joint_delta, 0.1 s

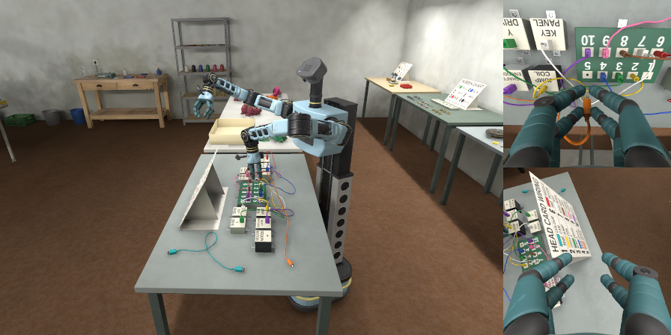R joints 101 63 -70 74 -75 90 -119, 570 -364 423, 40 40 -82, 71 -71 -1, 40, tips 19 -28 131, 19 28 131, -19 28 131, -19 -28 131. L joints 113 19 -116 100 115 -74 136, 410 43 191, -12 6 -99, -42 -91 -1, 3, tips 19 10 131, 19 -10 131, -19 -11 132, -19 11 132. Torso joints 732. Base. Camera 952 1317 888, -34 -84 -43, -92 38 -2

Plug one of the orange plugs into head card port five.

R501500500504499500503501i500500500m500500500r500500500 L501503500503499501500499t500500500i500500500m500536475r500464475 B500498500
